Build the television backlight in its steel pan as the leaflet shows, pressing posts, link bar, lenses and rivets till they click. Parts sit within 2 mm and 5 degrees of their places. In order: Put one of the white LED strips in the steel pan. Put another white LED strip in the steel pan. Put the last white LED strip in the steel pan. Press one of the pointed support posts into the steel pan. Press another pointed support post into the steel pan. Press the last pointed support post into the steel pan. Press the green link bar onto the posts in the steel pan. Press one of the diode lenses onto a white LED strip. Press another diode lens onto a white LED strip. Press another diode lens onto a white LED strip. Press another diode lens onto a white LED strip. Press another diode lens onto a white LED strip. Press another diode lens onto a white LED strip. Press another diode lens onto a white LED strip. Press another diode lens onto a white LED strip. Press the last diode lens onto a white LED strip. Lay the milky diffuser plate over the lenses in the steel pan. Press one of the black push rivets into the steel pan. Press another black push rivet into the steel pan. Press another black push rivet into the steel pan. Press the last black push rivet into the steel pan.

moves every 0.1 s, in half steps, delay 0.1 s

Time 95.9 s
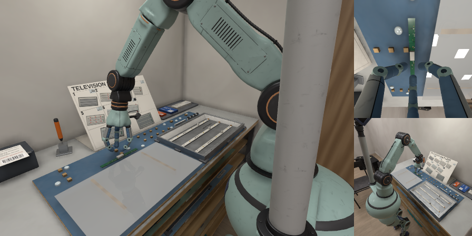C522 R442595405488598485537490408026t500479647i518511647m482511647e502470390

R500514500
hold
hold
hold
hold
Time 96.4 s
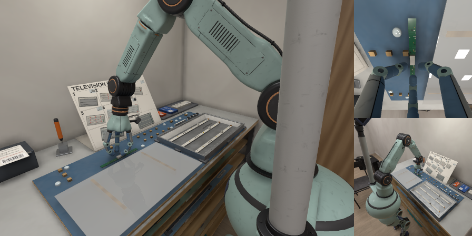C522 R442597405487598485537491408026t500479647i518511647m482511647e501471391

R500510500
R499522502
R499524502502500501500
R499520502
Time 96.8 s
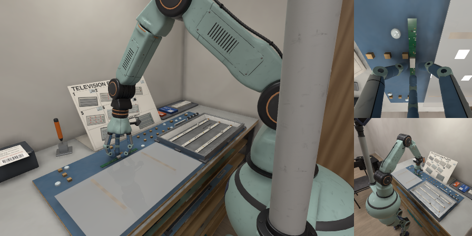C522 R441600405487598485537491408026t500479647i518511647m482511647e500472391

R500512500
R500504500
hold
hold
Rt500505500i496497500m504497500
